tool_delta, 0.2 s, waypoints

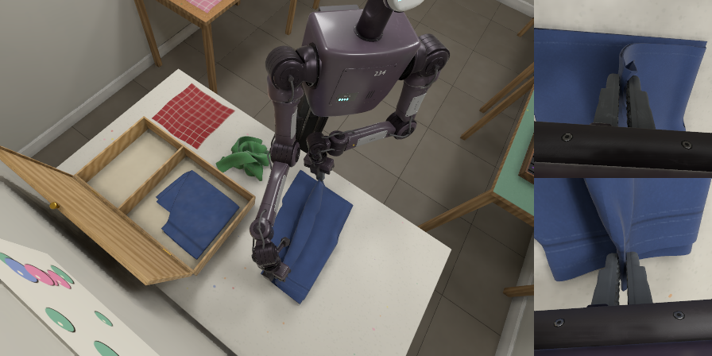R 144 1151 133, 31 92 -23, 78 -38 -49, 7. L 321 1110 530, 28 94 -20, 80 -35 -49, 7. Base. Camera 1208, 8 90 42, 100 -9 0

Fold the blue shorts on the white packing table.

R499494507493499502501 L501484519500500503499 B500500500
